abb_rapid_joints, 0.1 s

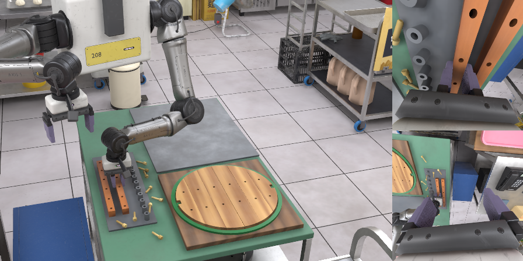R joints 97 55 -87 98 95 -98 44, 533 -320 1281, 0 0 -100, 0 -100 0, 94. L joints 27 3 -80 95 28 -96 67, 279 -97 875, 0 0 -100, -26 -97 0, 21. Torso joints 594. Base. Camera 1705 -666 1982, -73 46 -51, 52 85 1
T_ROB_R: MoveAbsJ [97.4,54.7,-87.1,98.3,95.5,-98.2,44.1], vmax, fine, tool0;
T_ROB_R: g_MoveTo 94.0;
T_ROB_L: MoveAbsJ [27.3,3.1,-79.8,94.6,27.7,-95.9,66.5], vmax, fine, tool0;
T_ROB_L: g_MoveTo 21.1;
Set_torso [594.3];
Set_base [0.0,0.0,0.0];

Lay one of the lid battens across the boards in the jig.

T_ROB_L: MoveAbsJ [27.7,3.1,-79.1,96.7,28.3,-98.0,67.0], vmax, fine, tool0;
T_ROB_L: g_MoveTo 0.0;
Set_base [0.2,-0.1,0.0];
